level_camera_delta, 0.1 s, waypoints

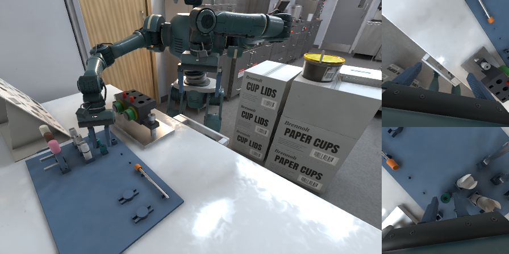R -311 448 541, 7 95 -30, -97 0 -24, 36. L 32 264 605, 0 100 0, -98 0 21, 110. Base. Camera 498, 1 56 83, 100 -2 0

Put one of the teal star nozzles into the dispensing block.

R500504499500500499501 L500500500 B500500500
